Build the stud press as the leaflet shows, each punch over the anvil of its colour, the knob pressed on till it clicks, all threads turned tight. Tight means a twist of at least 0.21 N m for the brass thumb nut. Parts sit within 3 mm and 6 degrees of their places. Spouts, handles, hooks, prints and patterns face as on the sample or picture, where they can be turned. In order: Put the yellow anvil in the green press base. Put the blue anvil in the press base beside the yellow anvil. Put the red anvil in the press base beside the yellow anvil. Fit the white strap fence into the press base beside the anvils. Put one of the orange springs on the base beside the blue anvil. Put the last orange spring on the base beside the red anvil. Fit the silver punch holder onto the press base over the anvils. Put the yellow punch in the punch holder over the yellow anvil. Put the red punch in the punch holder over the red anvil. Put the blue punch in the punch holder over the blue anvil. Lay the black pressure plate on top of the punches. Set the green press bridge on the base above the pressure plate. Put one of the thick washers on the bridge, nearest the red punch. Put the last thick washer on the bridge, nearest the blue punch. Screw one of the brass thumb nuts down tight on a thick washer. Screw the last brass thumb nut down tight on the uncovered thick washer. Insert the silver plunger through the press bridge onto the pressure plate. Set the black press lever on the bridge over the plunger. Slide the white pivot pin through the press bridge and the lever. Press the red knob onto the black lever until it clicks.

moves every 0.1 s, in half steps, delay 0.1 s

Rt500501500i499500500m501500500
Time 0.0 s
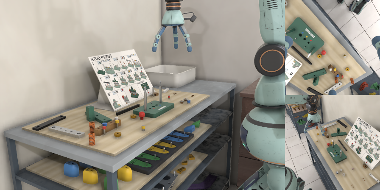C515 R531531552501600500474500403142t500418647i571541647m429541647e608446517

R492506494500502500500t500512500i490494500m510494500
R481516481500506500500
R466532469500518500500t500511499i491495499m509495499
R455550461500532500500t500507499i491495499m509495499
R450560457500544500500t500506500i490495500m510495500
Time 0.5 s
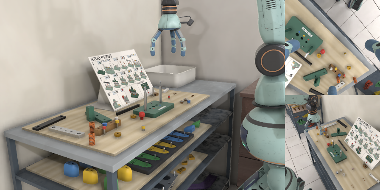C515 R522540544501600501457501410116t500434646i557533646m443533646e602447520

R452562457500550500500t500505500i490494500m510494500
R454562458499552502500t500505500i489494500m511494500
R457560460499552502500t500507500i490494500m510494500
R460556464499552502500t500508500i490494500m510494500
R460556464499554502500t500509500i490494500m510494500
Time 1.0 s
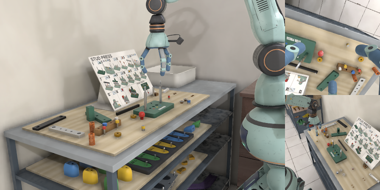C515 R511555534501600500423501437089t500442647i543525647m457525647e587451522

R460558464499552502500t500509500i490494500m510494500
R460560464500552500500t500509500i490494500m510494500
R457562462499554502500t500510500i490494500m510494500
R455566461499554502500t500512500i490494500m511494500
R457568462499548502500t500512500i489494500m511494500
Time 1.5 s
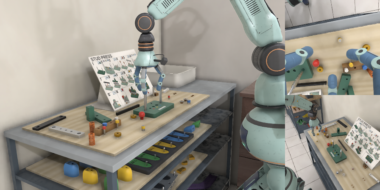C515 R498574523501600500401501487052t500459647i527516647m473515647e571459521

R458568463499542502500t500512500i490494500m510494500
R466558469499530502500t500512500i495497500m505497500
R479544480499516502500t500512500i496498500m504498500
R489526490t500503500i498499499m502499499
Rt500511495i482490491m518490491
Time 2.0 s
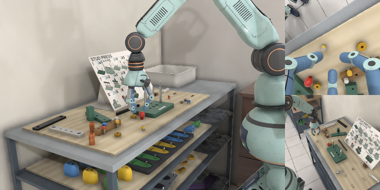C515 R492587517501600500400501506030t500474647i519511646m482511646e559467519

Rt500504500i499499500m501499500
Rt500513495i486492492m514492492
R500500500t500496503i508504504m492504504
R504504506t500498502m493504503
R512512515
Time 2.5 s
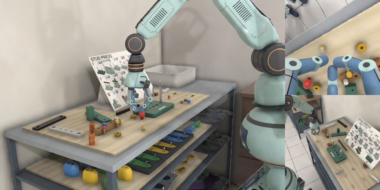C515 R492587518500600500400500506019t500479646i514508645m486508645e559467519

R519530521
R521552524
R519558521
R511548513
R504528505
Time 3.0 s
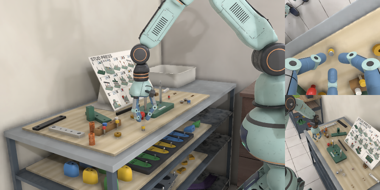C515 R497599523500600500400500506026t500479647i518510647m482510646e555470521

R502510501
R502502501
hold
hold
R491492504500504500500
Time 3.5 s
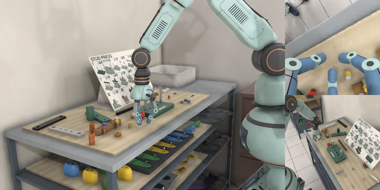C515 R497600523500600500400500506026t500479647i518510647m482510646e554471521

R476480512500510500500
R455480526500522500500
R436492537501534498500
R437508535501532498500
R456520525502520501500
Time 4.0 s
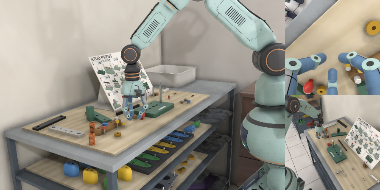C515 R485598530501600500404501527026t500479647i518510647m482510646e549476524

R477518513501510503500
R494508504
hold
R500500500500500500500
R500500500
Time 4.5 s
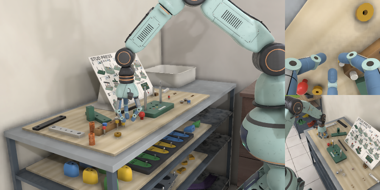C515 R482600532501600500405500531026t500479647i518510647m482510646e547479525

hold
R500498500500506500500
R497496501500518500500
R497494501500530500500
R497494501500542500500
